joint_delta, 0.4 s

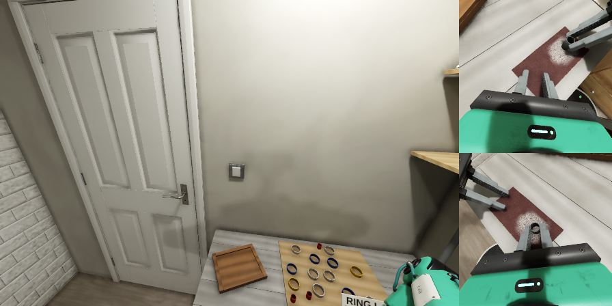R joints 30 64 -108 120 -42 -50 105, 315 -263 784, 67 26 -70, 35 -94 -1, 20. L joints 58 11 -118 92 23 -22 38, 381 -156 776, 7 -69 -72, -99 -10 0, 30. Torso joints 772. Base. Camera 136 -39 1604, 85 -38 -35, -41 -91 0

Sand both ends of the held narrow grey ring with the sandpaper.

R534479489511569481455480 L501494491489508498499500 T499 B500500500
